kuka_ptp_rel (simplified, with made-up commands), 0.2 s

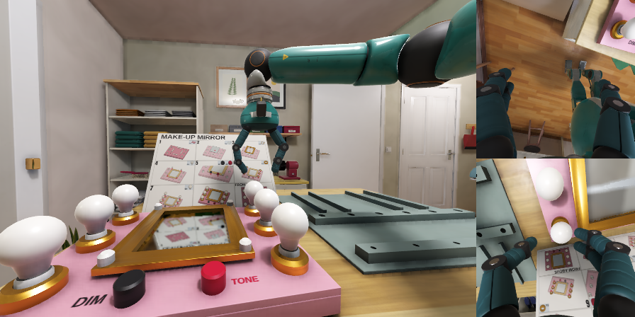R joints 109 67 -68 95 -79 97 166, 524 -206 148, -1 0 -100, 37 93 0, 56, tips 0 -37 145, 12 36 147, -12 36 146. L joints 27 121 21 127 -52 90 -40, 320 301 218, 0 0 -100, 0 -100 0, 126, tips 0 75 145, 12 -74 147, -12 -74 147. Torso joints 416. Base. Head -20 2. Camera 186 -31 177, 94 -34 -3, -34 -94 0

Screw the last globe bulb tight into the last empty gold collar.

R: PTP_REL {A1 0.91, A2 5.10, A3 2.01, A4 5.63, A5 3.14, A6 2.02, A7 1.65}
R: GRIP(79.5)
R: SET_thumb({thumb_x 0.0, thumb_y -3.8, thumb_z 0.0})
R: SET_index({index_x 0.0, index_y 4.8, index_z 0.0})
R: SET_middle({middle_x 0.0, middle_y 4.0, middle_z 0.0})
L: PTP_REL {A1 -0.05, A2 0.03, A3 -0.01, A4 -0.04, A5 0.00, A6 -0.03, A7 -0.05}
